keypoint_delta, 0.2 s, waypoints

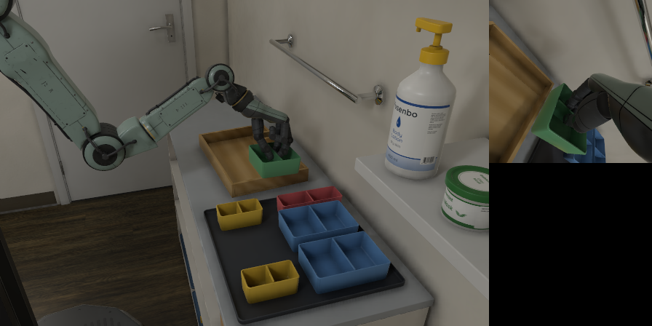R 75 548 1022, 14 95 -29, 96 -6 27, 0, tips 19 45 148, 31 62 150, 8 65 149, -14 52 68. Base. Camera 686, -1 49 87, 100 1 0

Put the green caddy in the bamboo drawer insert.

R511502550502500501501500502t502511496i498493497m499496498r500500500
